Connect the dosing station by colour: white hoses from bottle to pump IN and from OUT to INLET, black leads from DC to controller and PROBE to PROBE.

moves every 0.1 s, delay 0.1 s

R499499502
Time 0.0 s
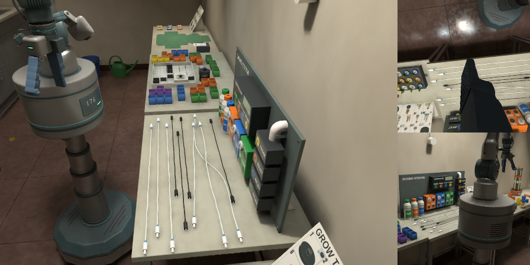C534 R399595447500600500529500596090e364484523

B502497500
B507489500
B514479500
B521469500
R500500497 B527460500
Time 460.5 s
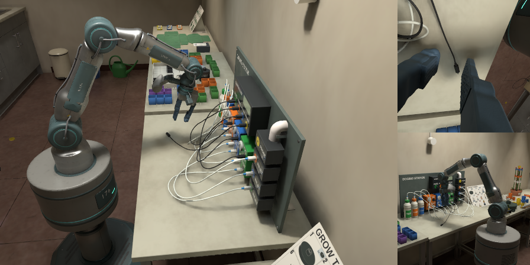C534 R477677536470595500405470492034e416572506

R487520520499482499500
R487521519499482499500
R487520518499482500500
R489519515499484500500
R491519512500487500500
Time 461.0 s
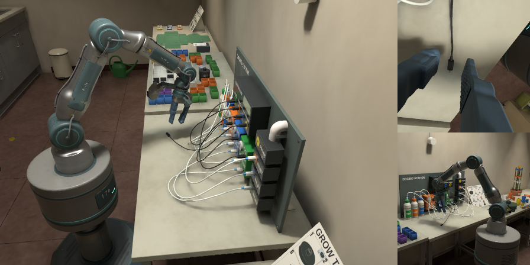C534 R471689547473595488413470460034e418575515

R490523509500492500500
R491526508
R493524506
R494519502
R496510500
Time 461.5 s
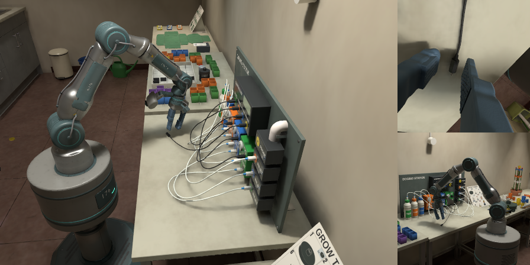C534 R467702551474595484418470452034e421579522

hold
hold
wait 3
R500498498
hold
R499499499
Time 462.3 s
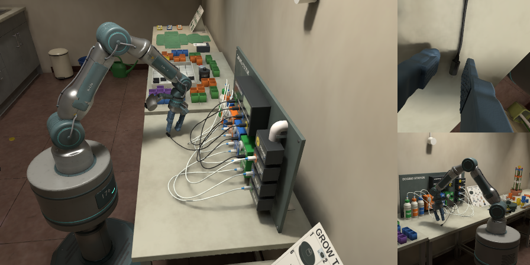C534 R467704551474595485418470452034e422580523

hold
hold
R497508498500500500484
R496517497
R496518497
R496514497
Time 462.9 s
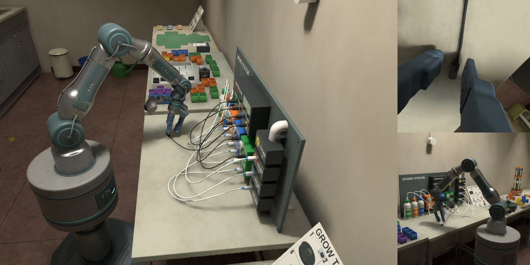C534 R466708551474595485418470452021e424581524

R496512497
R496510497
R498506498
R498504499
R498504499500500500482
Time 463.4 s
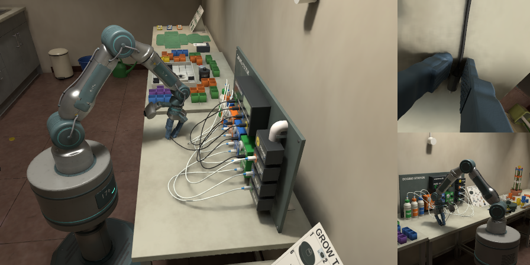C534 R465714550474596485417470452018e426583525

hold
hold
hold
hold
hold
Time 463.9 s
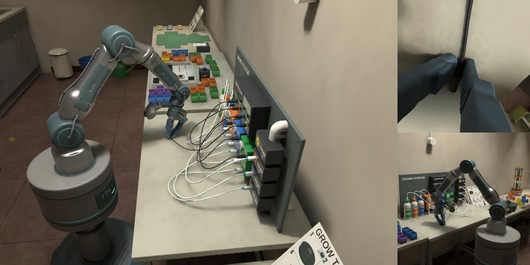C534 R465714550474595485417470452011e426583525

R498498498
R497489498
R498480499
R499477500
R499483500
hold
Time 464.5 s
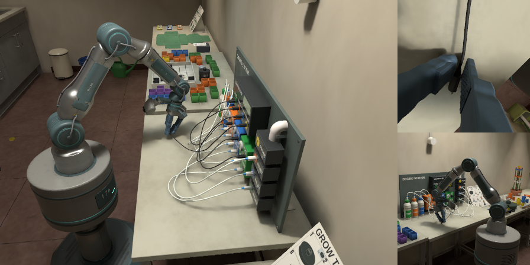C534 R465707550474595485417470452011e423580523

hold
hold
hold
R501490493500504499500
R504480487499508498500
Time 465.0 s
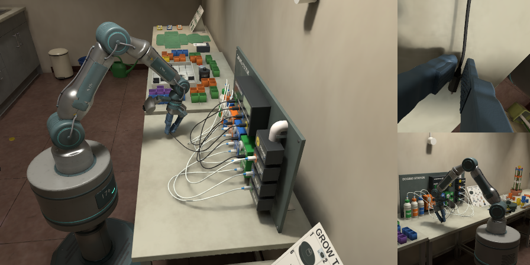C534 R465706550474595485417470453011e422580523

R507471480499512497500
R509467476499514496500
R511465473499516495500
R513464471498517495500
R514465470498517496500
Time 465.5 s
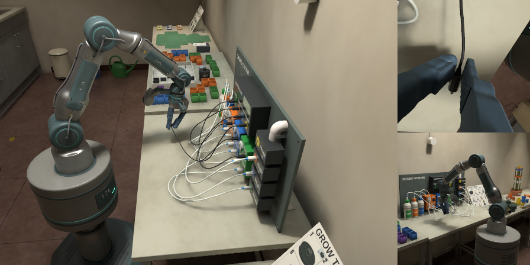C534 R471688536478597490405477480011e413571510

R515467469498517496500
R516468469498517496500
R517469468498517495500
R517471467498517495500
R518471466498517496500
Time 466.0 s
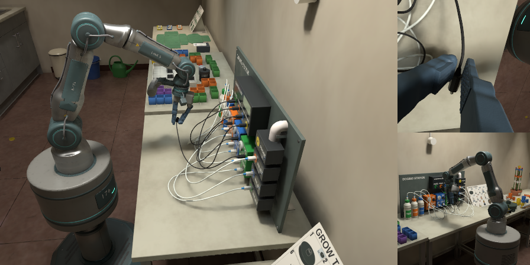C534 R480671518484598494402484513011e407566500

R520473466498517496500
R521475466498517496500
R520476465498517496500
R521477465498518495500
R522478465498518495500
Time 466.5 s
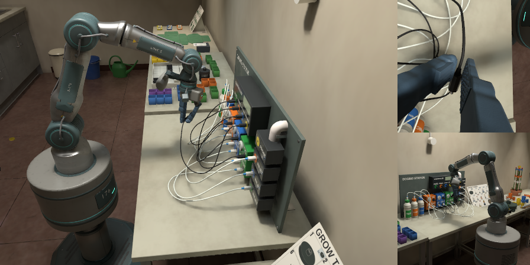C534 R490659501488599495409491541011e407566494

R522480465498517496500
R523481464498517496500
R524482464498517496500
R523483464498517496500
R524484464498517495500
